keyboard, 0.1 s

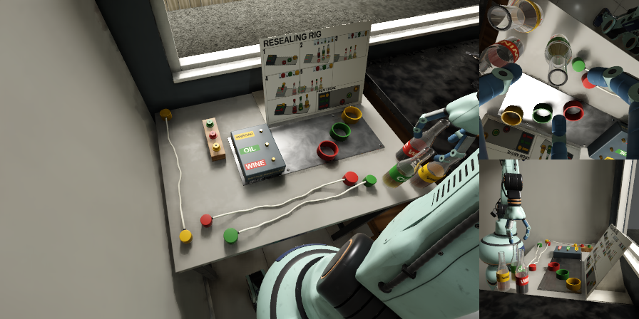R 501 474 334, 0 100 0, -96 0 -29, 74, tips 0 -51 147, 36 21 147, -36 21 147. Base. Head -17 59. Camera 698, 0 86 52, 100 0 0

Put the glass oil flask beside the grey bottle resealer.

> x20 thumb 0 5 0 index -3 -2 0 middle 3 -2 0
